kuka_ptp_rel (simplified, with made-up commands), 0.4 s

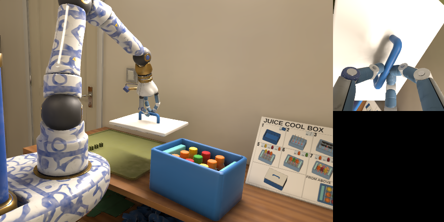R joints -48 15 -51 115 20 38 -8, 520 18 254, 31 0 -95, 94 -11 31, 7, tips 0 -17 146, 9 6 142, -1 7 145. Torso joints 584. Base. Camera -398 -619 493, 84 51 -20, 53 -85 6

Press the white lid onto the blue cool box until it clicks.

PTP_REL {A1 6.70, A2 -7.64, A3 -3.52, A4 6.88, A5 -3.14, A6 -1.78, A7 -8.37}
GRIP(18.8)
